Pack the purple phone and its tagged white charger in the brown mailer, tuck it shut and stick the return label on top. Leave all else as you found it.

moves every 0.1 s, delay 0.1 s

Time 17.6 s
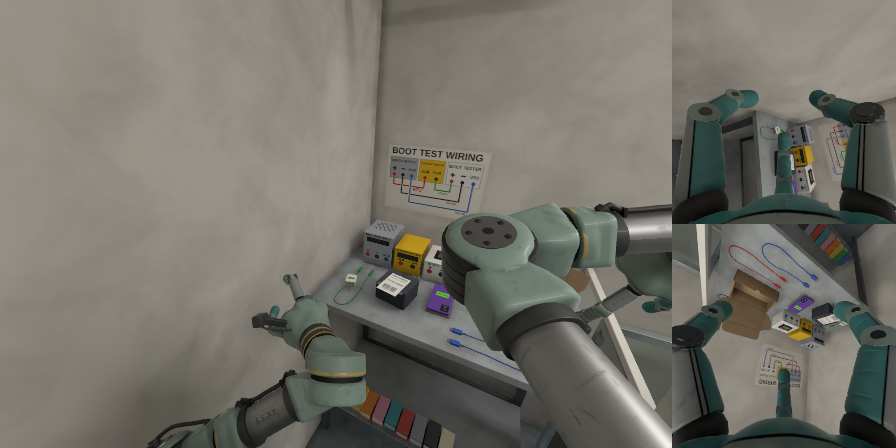C525 R617581344510582556407487535122t500430647i560534647m440534647e544546315 L477601365461521590490402518065t500541647i535479646m464480647e441624297 E501525

R486528522500478471500 L475504490473518499500
R479526522501476472500t500501500 L471504488477520500500
R472523522502475473500e472562490 L467504487480522501500
R464521521503474474500e472566485 L462503485484523501500
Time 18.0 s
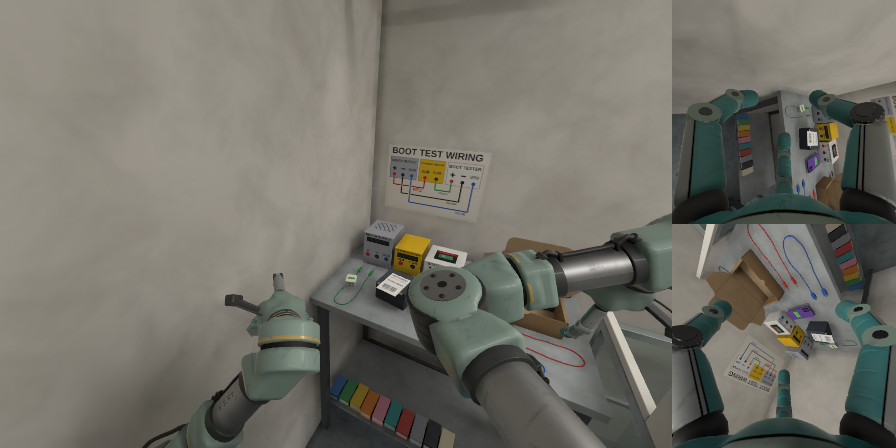C525 R614590351521578560402517512124t500430647i560535647m439535647e537565315 L470604363478546586496412546065t500541647i535479646m464480647e439627295 E501525

R464517518503477478500e479567483 L465502486488521501500
R473511511502483486500e494562485 L475500489493515501500
R485505505501491493500e511552489
Re523545492
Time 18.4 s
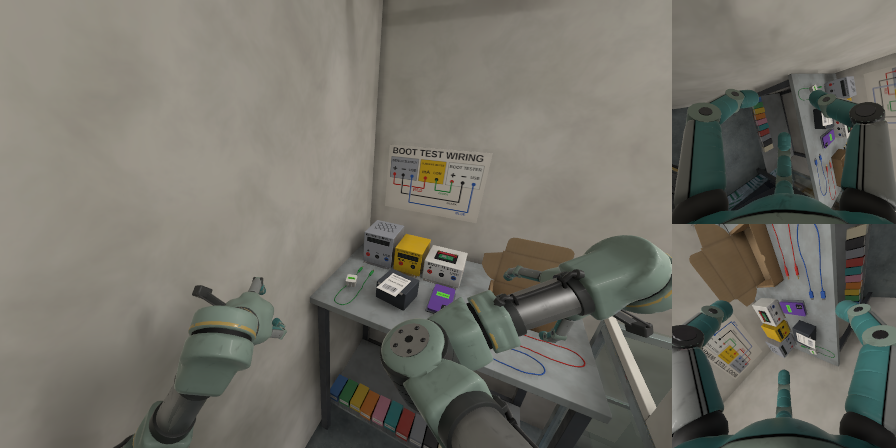C525 R605595357523571566408538491123t500431647i560535647m439535647e530584311 L461605360495557582508418557065t500541647i535479646m464480647e427627292 E501525

Re529542492 L501498498499501500500
Re531539492
Re533536491
R499499499m501500500e533533490
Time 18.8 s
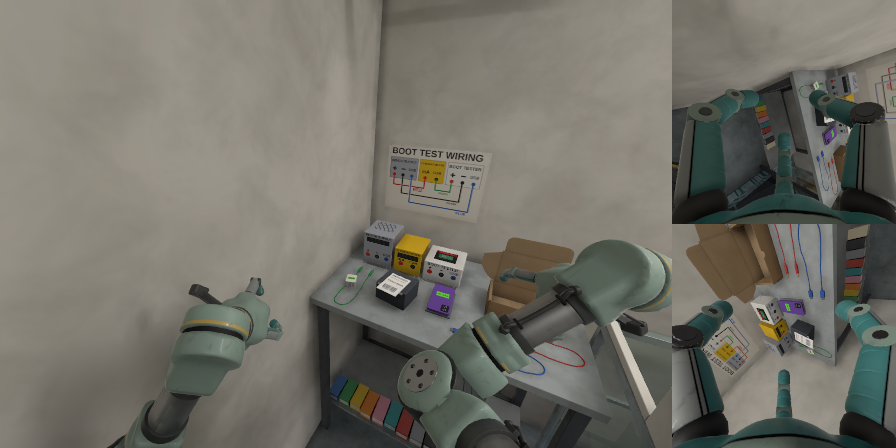C525 R604596357523571566408539490123t500431647i560535647m439535647e537597309 L460605359496557582509419558065t500541647i535479646m464480647e425627292 E501525

R486502502501493496500e522534486 L492500495499505501500
R469506507502484490500i499499500e510539480 L481501491498511501500
R457508508504477484500e502543475 L475501489498515502500
R453507507504473479500 L474500488499514501500
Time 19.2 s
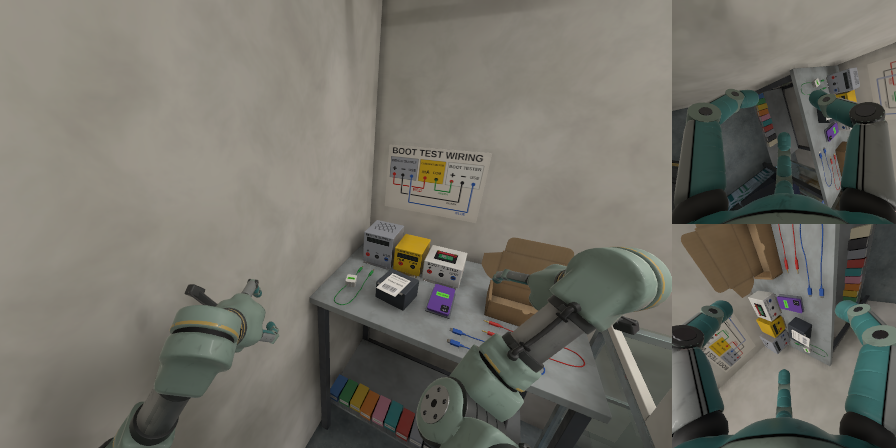C525 R599597359521570569411543483123t500431647i560535647m440535647e543607305 L457606358500558581513420558065t500541647i535479646m464480647e421626291 E501525

R455504503504473477500 L481499491500511501500
R460502500504473475500t500501500m501499500
R462502497504473475500t500503501i496498501m504497501 L497498497
R463503495503472475500t500501500i499500500m500499500
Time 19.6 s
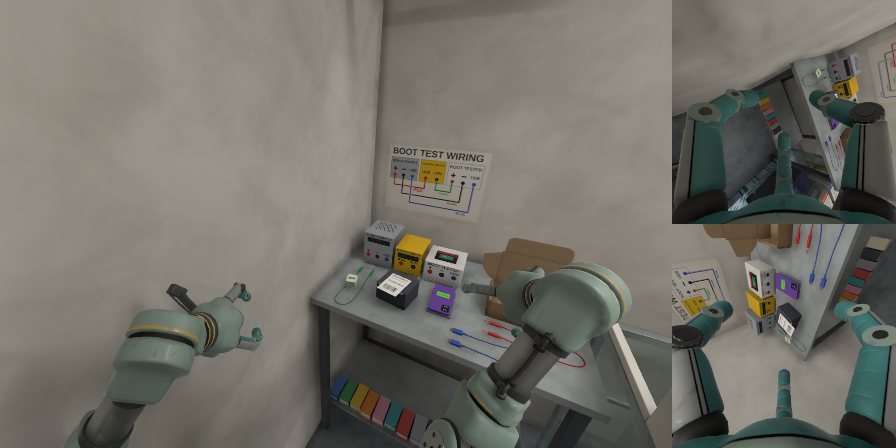C525 R586598361517562576432564463121t500431647i559534647m441535647e544619297 L453606356509559580520420556065t500541647i535479646m464480647e409624287 E501525

R461504492502472476500
R459505489501472476500m499500500
R457507486500472476500
R456509484500472476500
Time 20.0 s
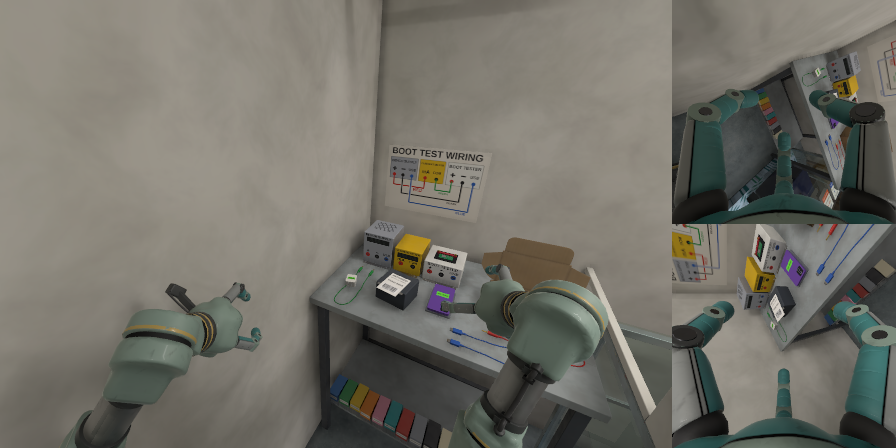C525 R574600359510558581464578449120t500432647i558534647m441534647e545627290 L452606356509559580520420556065t500541647i535479646m464480647e408624286 E501525

R458511482499473476500t500501500e499518480
R462513481498475478500i500499500m501500500e498516481
R469512482498479481500e497512484
R477510485498483486500
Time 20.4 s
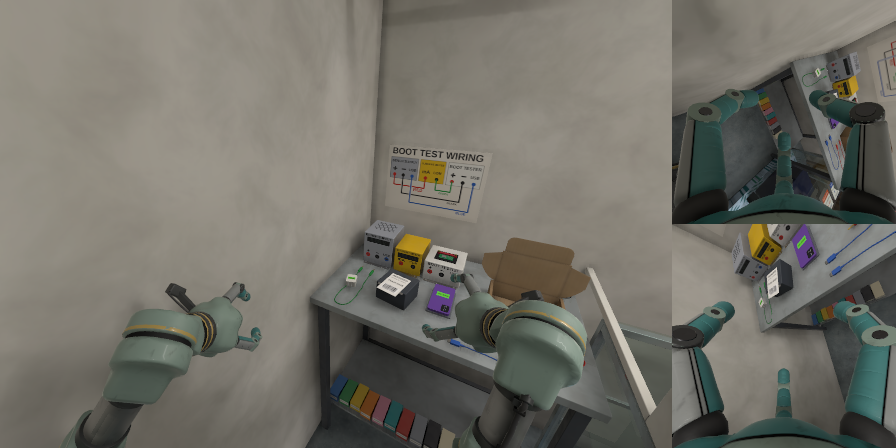C525 R561603354502557582499582443119t500432647i559534647m441534647e545633284 L452606356509559580520420556065t500541647i535479646m464480647e408624286 E501525

R485507489498489491500
R493503493499493495500
R497501496
hold
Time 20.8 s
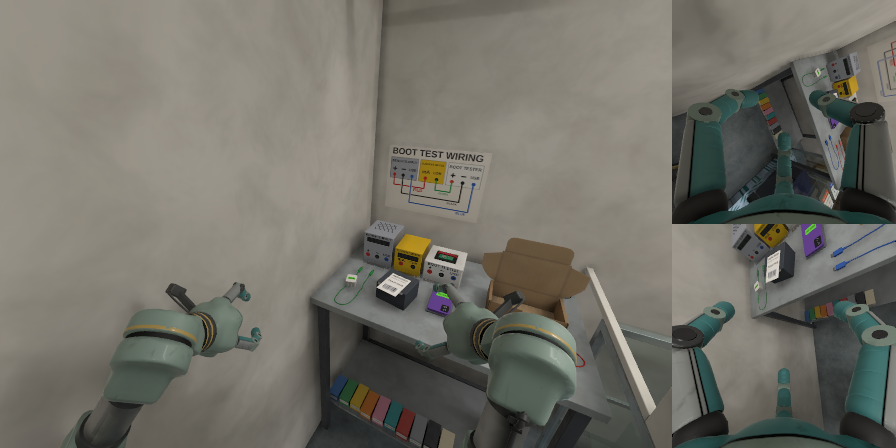C525 R556606352498559581515580442119t500433647i559533647m442534647e543635281 L452606356509559580520420556065t500541647i535479646m464480647e408624286 E501525

hold
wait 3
R501497498 L501497497
R502497497
L501496497
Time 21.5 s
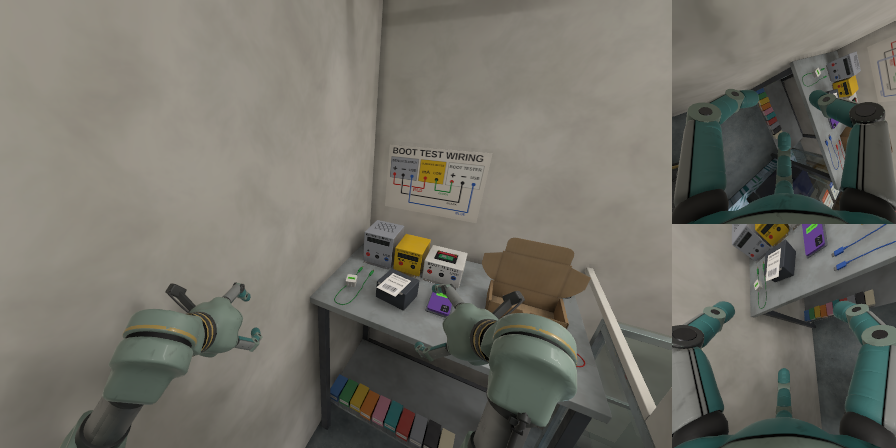C525 R556606351497559581516580442119t500433647i559533647m442534647e543636281 L452606356509559580520420556065t500541647i535479646m464480647e408624286 E501525

hold
R501498498
hold
hold
Re510501500
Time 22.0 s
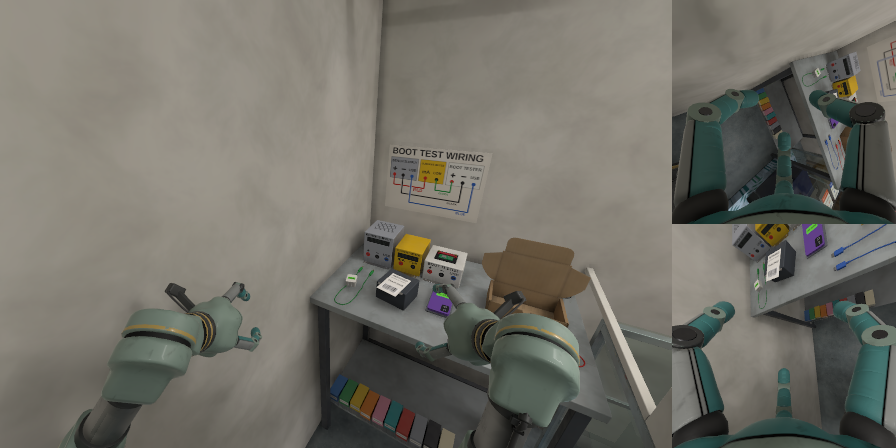C525 R556606351497559581516580442119t500433647i559533647m442534647e543635281 L452605356509559580520420556065t500541647i535479646m464480647e408624287 E501525

R501498499e527503499
Re547505499
Re562503498
Re571500498
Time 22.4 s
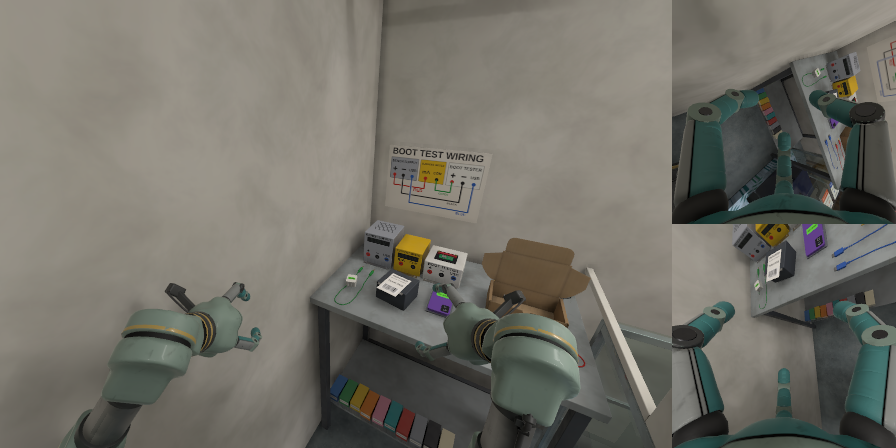C525 R556605351497559581516580442119t500433647i559533647m442534647e548636281 L452605356509559580520420556065t500541647i535479646m464480647e408624287 E501525

Re575494498
Re577487499
Re576481500
Re574475500
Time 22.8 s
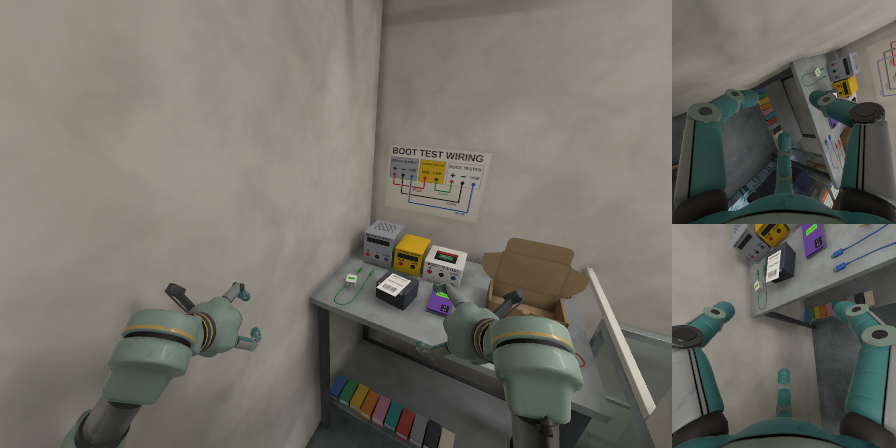C525 R556605351498559581516580442119t500433647i559533647m442534647e569635280 L452605356509559580520420556065t500541647i535479646m464480647e408624287 E501525

Re571469501
R500498498e567463501
Re563459502
Re557456502
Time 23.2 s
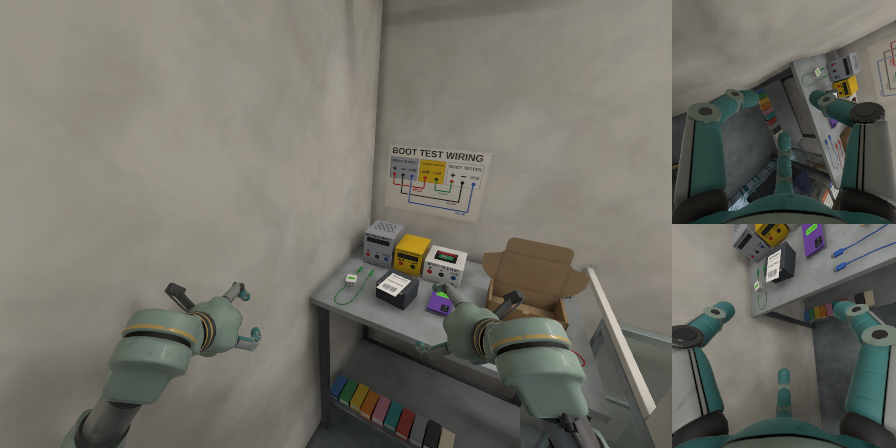C525 R556605351498559581516580442119t500433647i559533647m442534647e590627280 L452605356509559580520420556065t500541647i535479646m464480647e408624287 E501525

Re552453502
R500499498e546452503 L500499498
Re541450503
Re536450503
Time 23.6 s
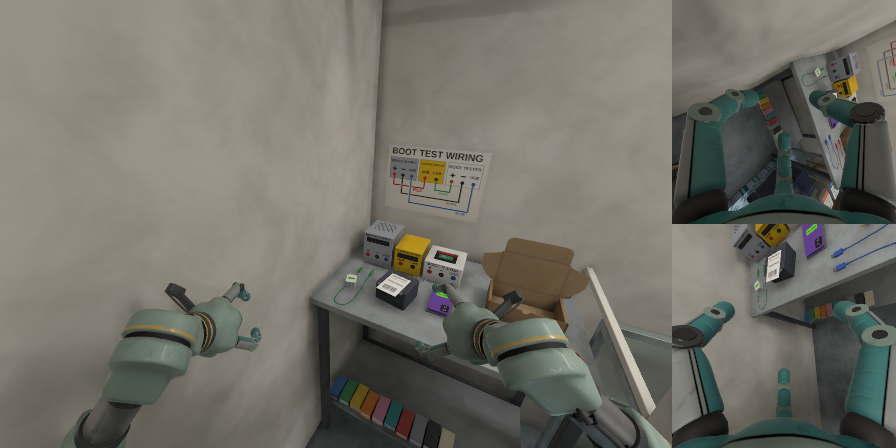C525 R556605351497559581516580442119t500433647i559533647m442534647e607614280 L452605356509559580520420556065t500541647i535479646m464480647e408624287 E501525

Re530449504
Re527451503
Re522450504
Re520452503
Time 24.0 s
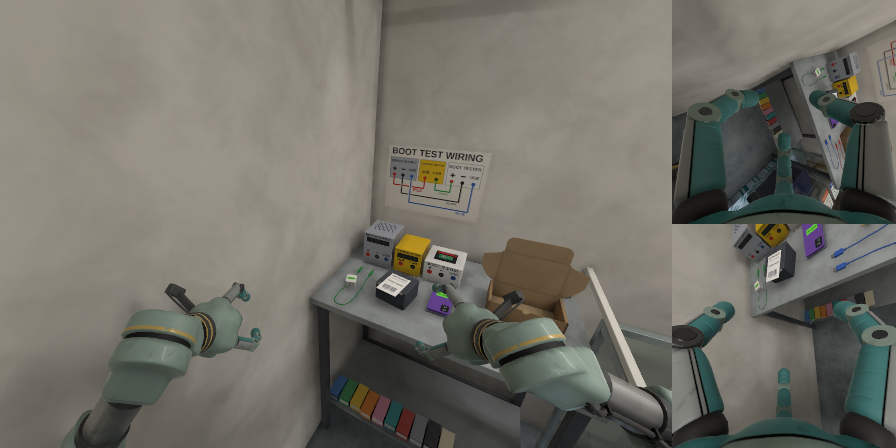C525 R556605351497559581516580442119t500433647i559533647m442534647e617599281 L452605356509559580520420556065t500541647i535479646m464480647e407624287 E501525

Re515452504
Re512454504
Re509454504
Re507455504
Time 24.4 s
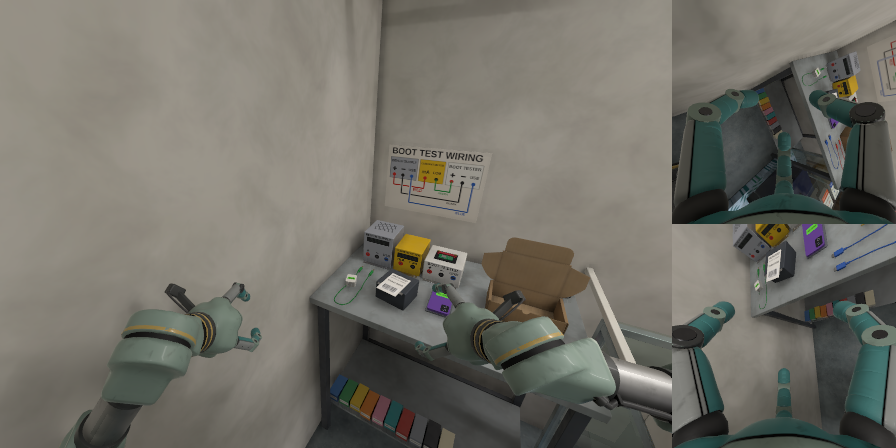C525 R556605351497559581516580442119t500433647i559533647m442534647e622584282 L452605356509559580520420556065t500541647i535479646m464480647e407624287 E501525

R501499498e503465503
Re501478502
hold
hold
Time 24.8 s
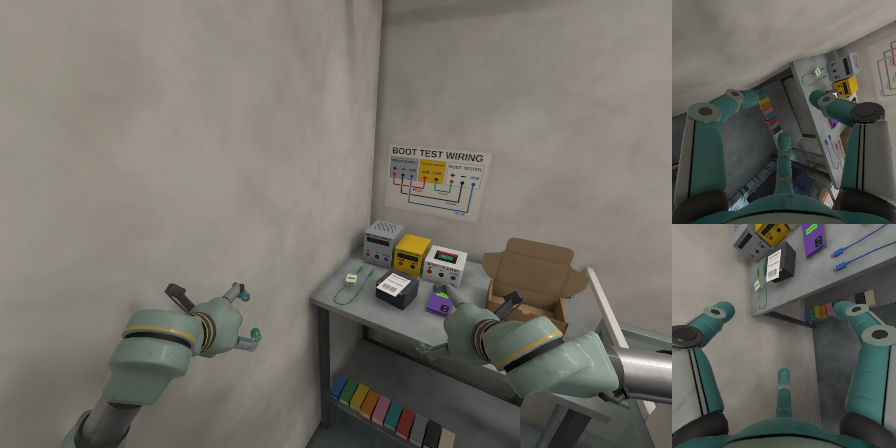C525 R556606351497559581515580442119t500433647i559533647m442534647e624573283 L452605356509559580520420556065t500541647i535479646m464480647e408624287 E501525

hold
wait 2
B504499496
B511496489
B521493480
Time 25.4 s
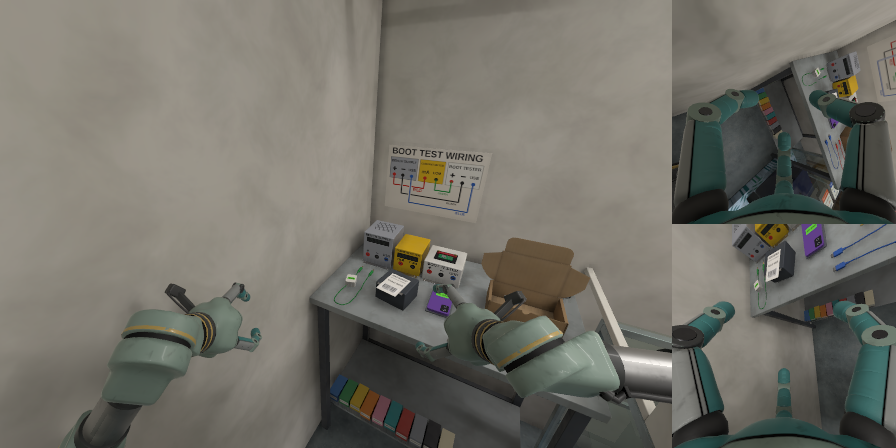C525 R556606351497559581516580442119t500433647i559533647m442534647e625572283 L452605356509559580520420556065t500541647i535479646m464480647e408624287 E501525

B529490472
B538487464
B544484458
B549482453
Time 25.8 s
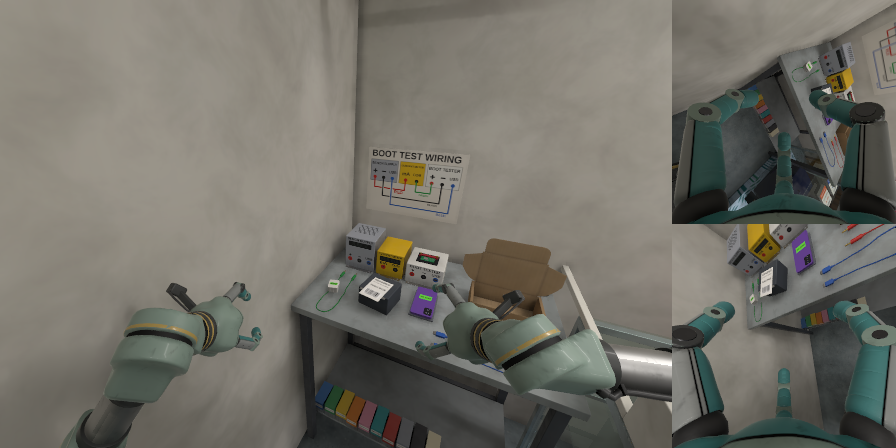C525 R556606352497559581516580442119t500433647i559533647m442534647e625572285 L453606357509559580520420556065t500541647i535479646m464480647e409624288 E501525

B552481449
B554480447
B555480447
B553480449
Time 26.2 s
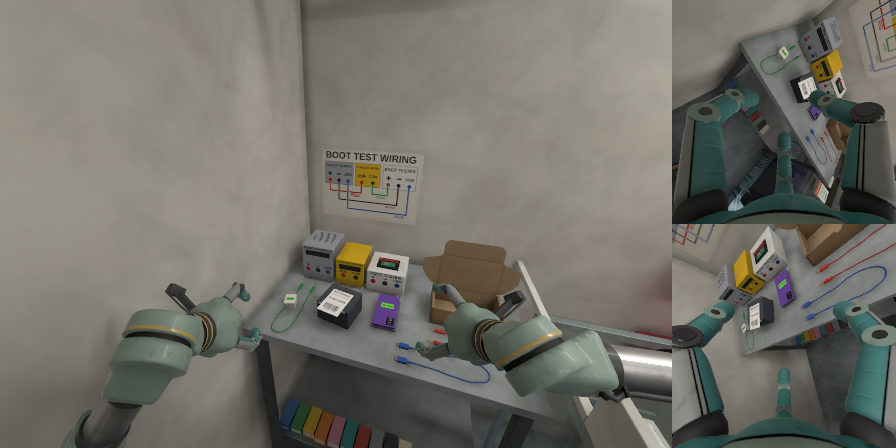C525 R556606351497559581516580442119t500433647i559533647m442534647e625572283 L452606356509559580520420556065t500541647i535479646m464480647e408624286 E501525

B550481452
B545483456
B539486462
B531489470
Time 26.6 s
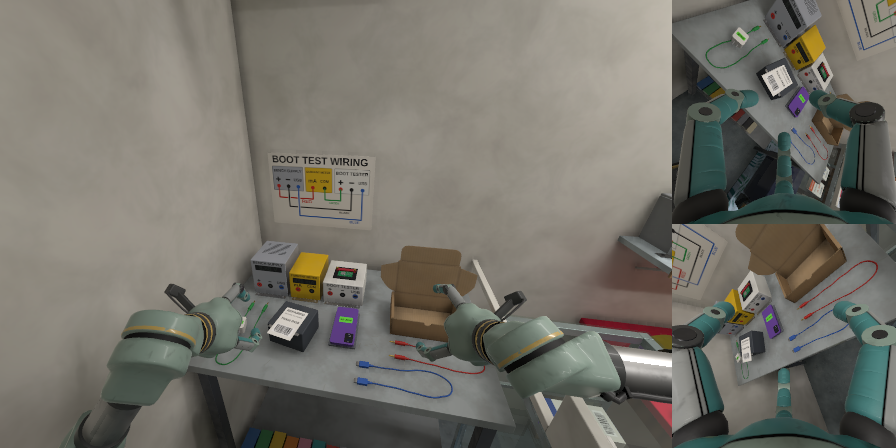C525 R556606350497559581515580442119t500433647i559533647m442534647e624572281 L452606355509559580520420557065t500541647i535479646m464480647e407624285 E501525

B523492478
B514495487
B507498495
B507500499
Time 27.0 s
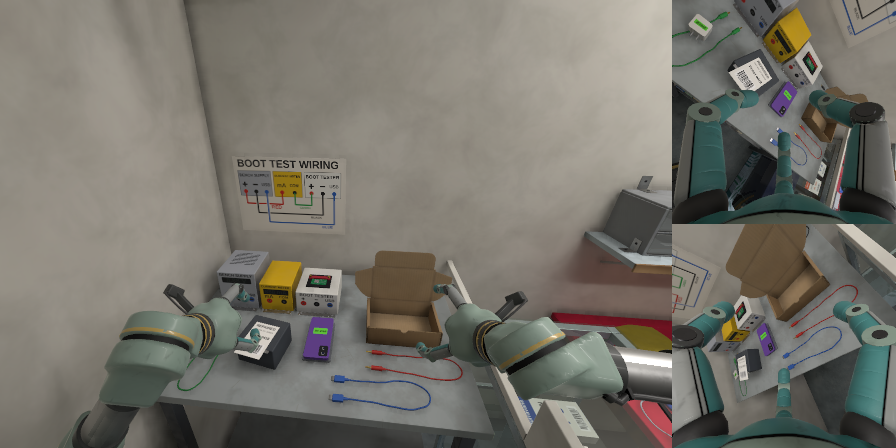C525 R556606350497559581515580442119t500433647i559533647m442534647e624571281 L452605355509559580521420556065t500541647i535479646m464480647e406624285 E501525

B514500500
B523498500
R500502506 B532497501
B540496500
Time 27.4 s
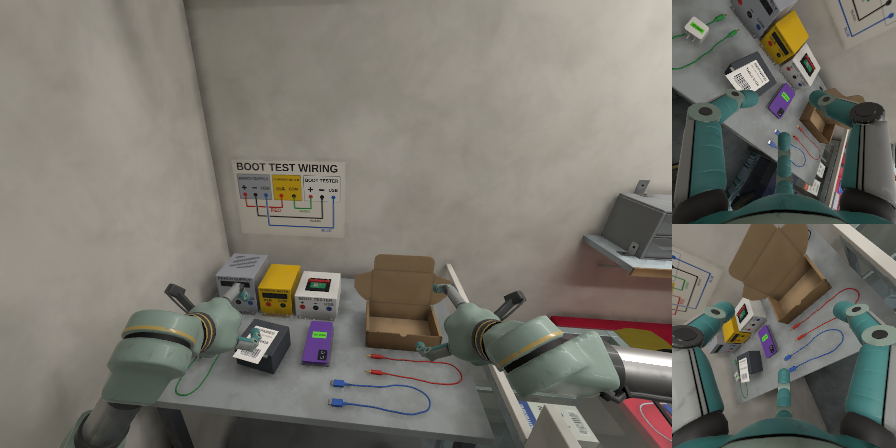C525 R556605352497558581516580443119t500433647i559533647m442534647e625572286 L452605357509558581520420556065t500541647i535479646m464480647e408624289 E501525

B546496500
B551496500
B554496500
B555495500
